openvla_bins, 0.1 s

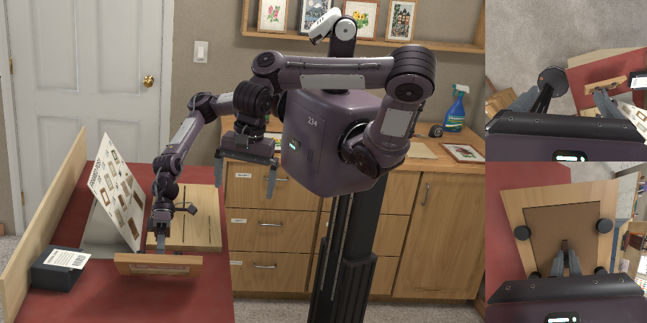R -237 274 1545, -1 92 -40, 11 -39 -91, 9. L 3 58 1214, -9 91 41, -95 -20 23, 110. Base. Camera 1020, 9 -91 -41

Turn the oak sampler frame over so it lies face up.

128 128 124 115 128 126 1 128 128 128 128 128 128 255 128 128 128
